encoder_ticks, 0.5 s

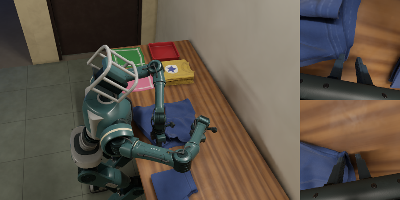R joints 99 39 -104 92 -77 75 51, 500 -156 41, 0 16 -99, -1 -99 -16, 27. L joints 111 -10 -106 102 -75 59 105, 284 -146 38, 1 -15 -99, -1 -99 15, 27. Torso joints 254. Base. Camera -76 -1051 1384, 21 67 -71, 97 -26 5
3178,2496,868,3100,1167,2898,2632,27,3314,1940,838,3205,1197,2723,3246,27,254,0,0,2048

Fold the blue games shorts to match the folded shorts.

3206,2513,905,3065,1216,2945,2586,32,3350,1960,896,3212,1238,2758,3239,31,254,0,0,2048
